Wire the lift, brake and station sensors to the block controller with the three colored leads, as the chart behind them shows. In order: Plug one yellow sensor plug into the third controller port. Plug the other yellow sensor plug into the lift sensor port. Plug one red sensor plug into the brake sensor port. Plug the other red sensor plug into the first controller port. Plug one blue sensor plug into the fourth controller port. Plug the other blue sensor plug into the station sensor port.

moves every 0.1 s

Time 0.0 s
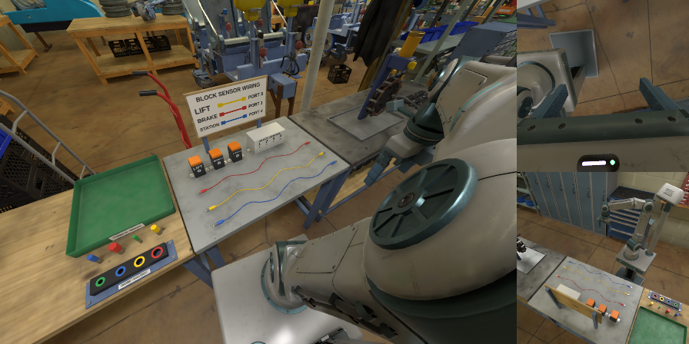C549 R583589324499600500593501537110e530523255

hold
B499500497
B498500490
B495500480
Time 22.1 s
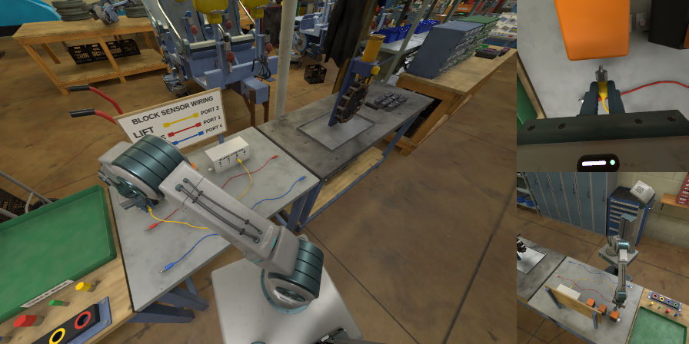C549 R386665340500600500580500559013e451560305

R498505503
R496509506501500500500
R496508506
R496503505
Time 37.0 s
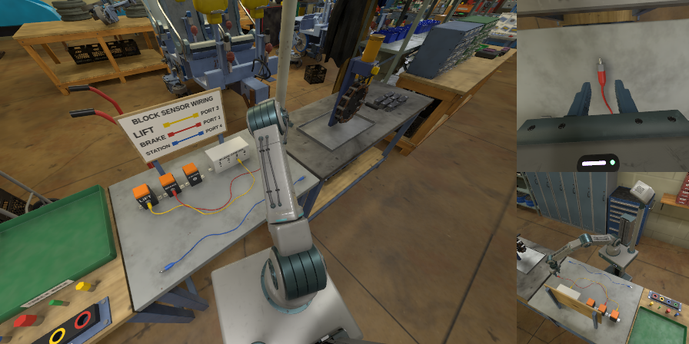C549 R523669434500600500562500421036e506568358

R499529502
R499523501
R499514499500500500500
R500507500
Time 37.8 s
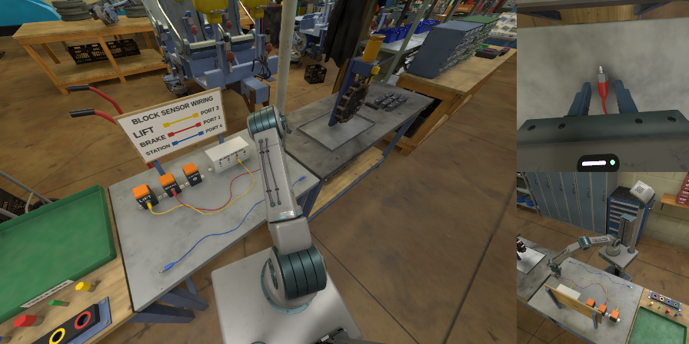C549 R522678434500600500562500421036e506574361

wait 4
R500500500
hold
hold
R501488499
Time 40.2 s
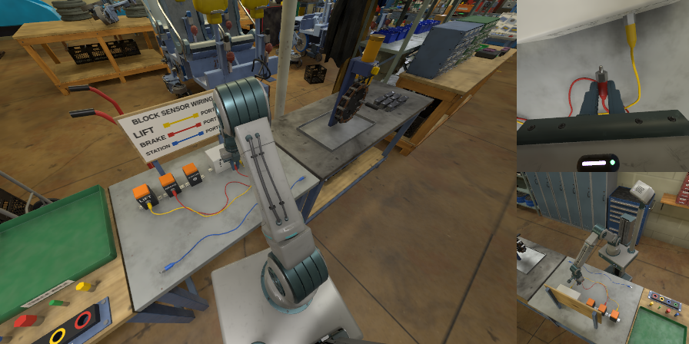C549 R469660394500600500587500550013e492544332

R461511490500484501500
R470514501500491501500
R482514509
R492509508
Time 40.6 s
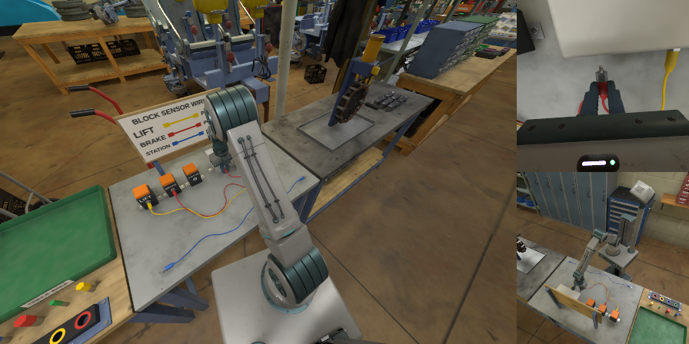C549 R458665394500600500580500560013e486549334

R497503503500500500500
hold
hold
hold
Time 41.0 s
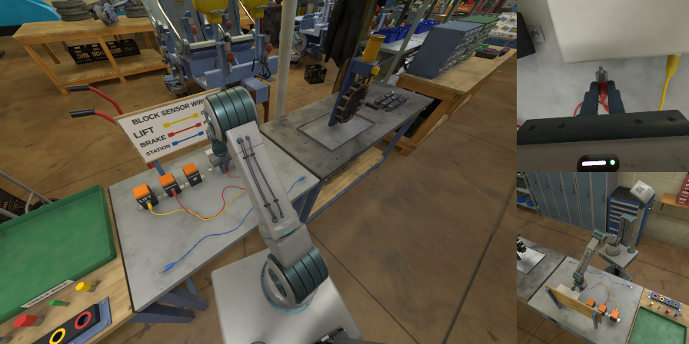C549 R457666395500600500580500560013e485550335

R499505504
R497510508
R496509508
R496503506
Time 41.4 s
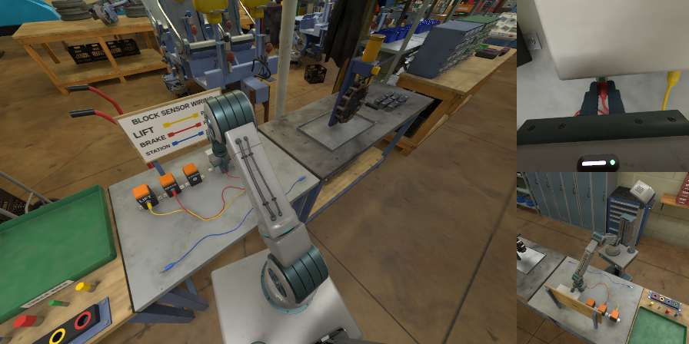C549 R456669397500600500580500560013e484553337

R496500506
R495500508
R493500510501500500500
R492500511
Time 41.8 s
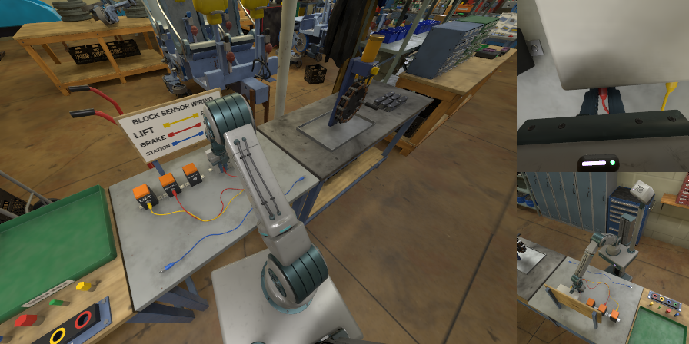C549 R454668400501600499580500560013e483555339

R493500510
hold
R499500503
R501500499
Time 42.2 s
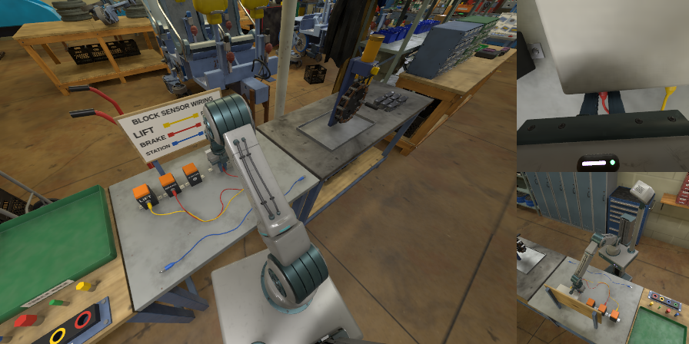C549 R454669401500600500580500560013e483556339

R502500498
hold
hold
R501500499499500500523
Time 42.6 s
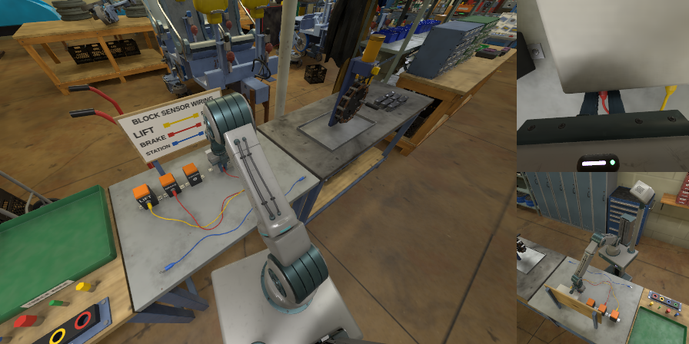C549 R454669400500600501580500560013e483555338

hold
hold
hold
R500499499
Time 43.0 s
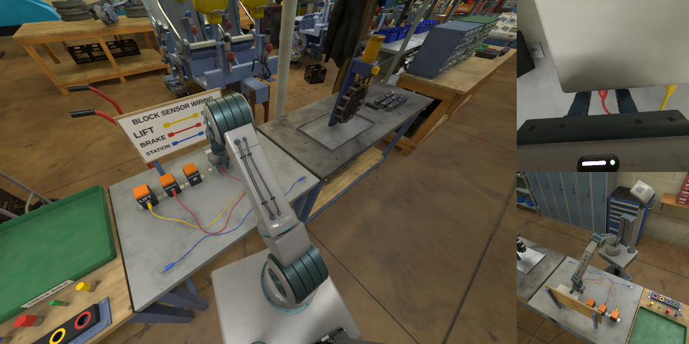C549 R454669400500600500580500560036e483555339

R503492498
R508482495
R522478493500503500500
R539480493500507500500
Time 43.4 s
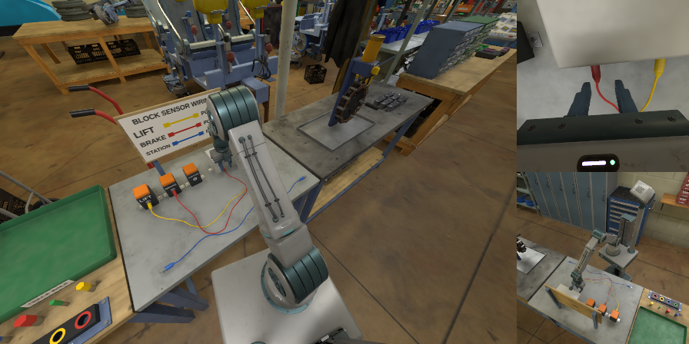C549 R461662398500600500582500557036e487550335

R551488495500513500500
R555495496500520500500
R556500496500525500500
R557501497500528500500
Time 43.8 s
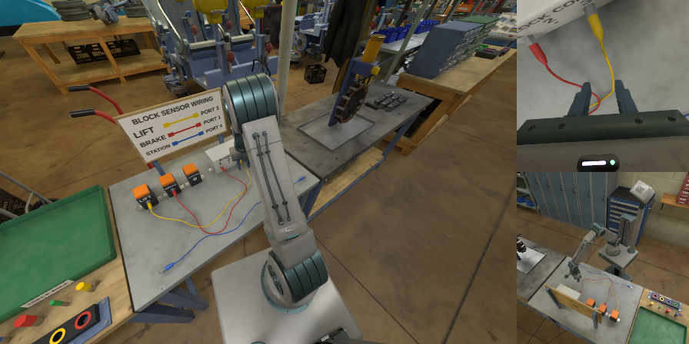C549 R485660396500600501596500529036e496543332

R557501497499529500500e513495498
R556501497500529500500
R555502496500528499500
R556502496500528499500
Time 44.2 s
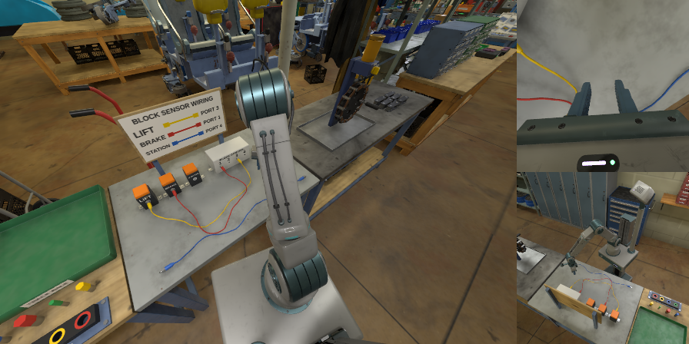C549 R509660395500600500599500486036e503541332

R557502497500528500500
R557501497500528500500
R556501496500529500500
R556502496500529500500
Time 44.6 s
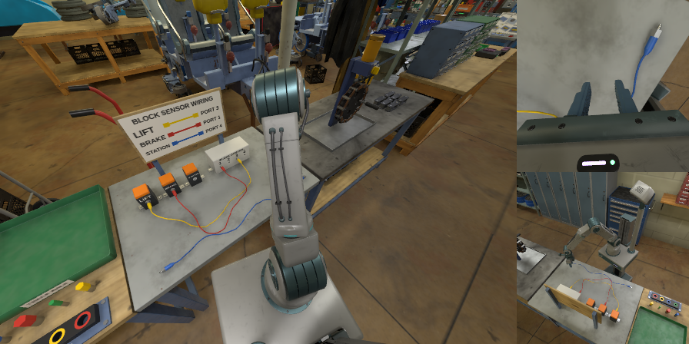C549 R533661394500600500584500445036e510541334

R555503497500527500500
R552504497500524500500
R542507497500518500500
R530511498500511500500
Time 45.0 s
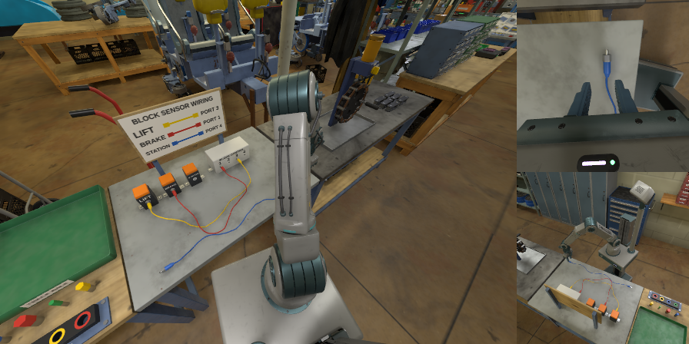C549 R553663393500600500562500422036e518544339

R517509499500505499500
R506504500
hold
hold
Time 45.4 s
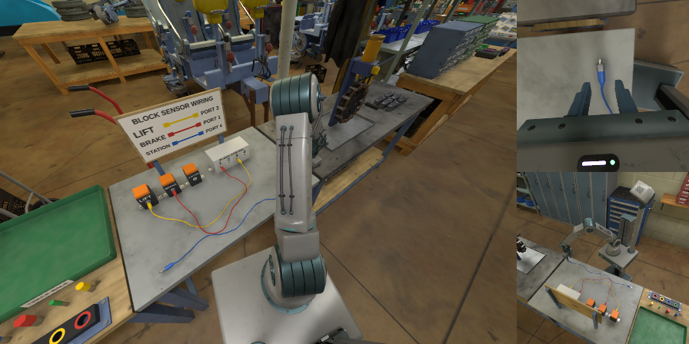C549 R556665393500600500560500420036e520545341

R498513501
R497525501500500501500
R497528501
R499523501
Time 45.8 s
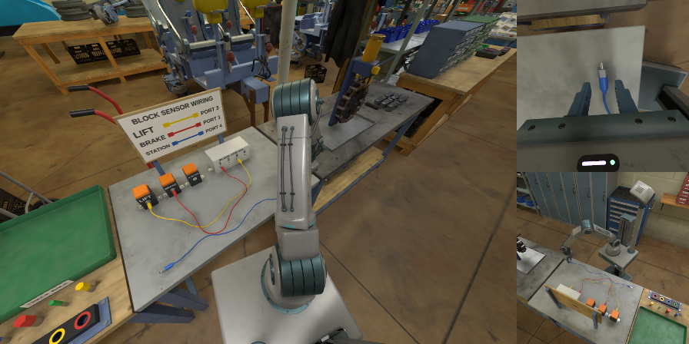C549 R555675393500600500560500420036e521550345

R500515499
R500508500
hold
hold
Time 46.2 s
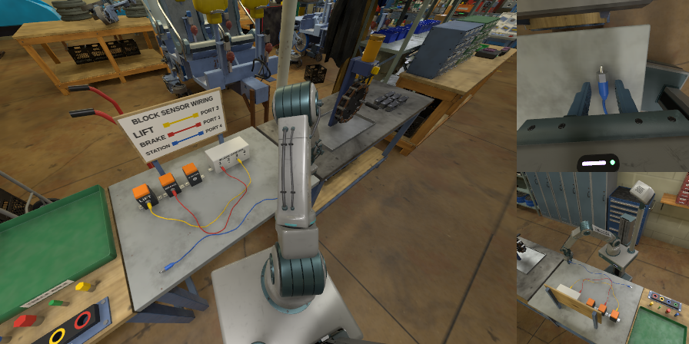C549 R555678393500600500560500420036e522552348

R500499500500500500464
hold
R500500500
hold
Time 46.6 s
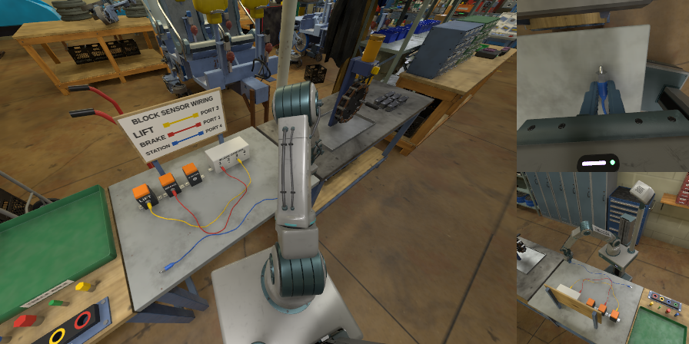C549 R555678393500600500560500420013e522552348

hold
hold
R500488500
R499475500500499500500
R493466501500493500500
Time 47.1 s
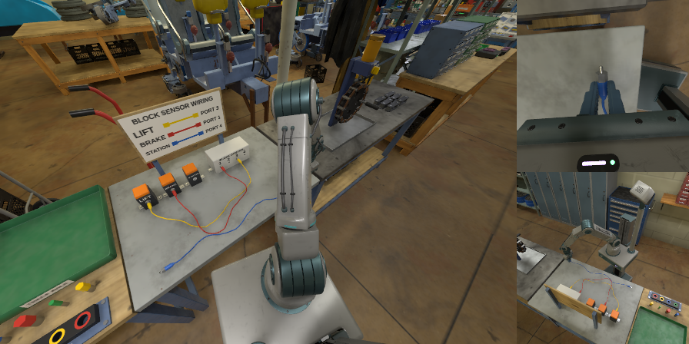C549 R555671393499600500562501421013e521549345

R485464504500487499500
R475470508500480499500
R465480510499474500500
R460489511499471500500
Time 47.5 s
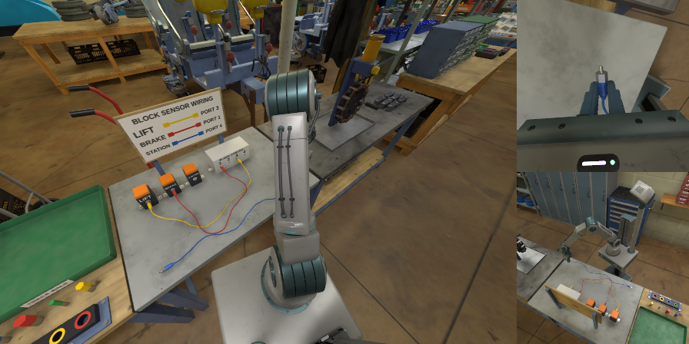C549 R543659397500600500584500445013e517542337

R459495512500470500500
R458498513500471500500
R458500513500471500500
R458501512500470500500
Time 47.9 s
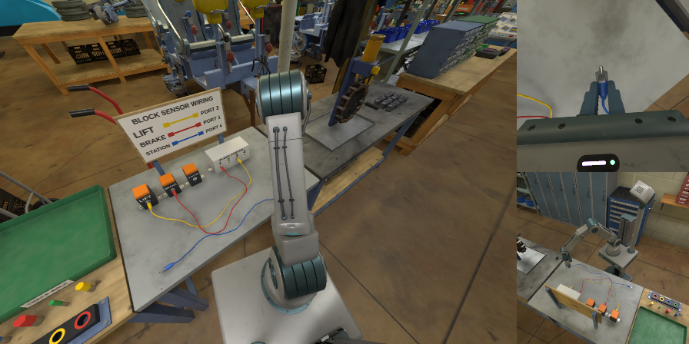C549 R524659402500600500599500487013e512542337

R458500512500471500500
R458500512500471500500
R458501513500471500500e486508506
R459502514500471500500
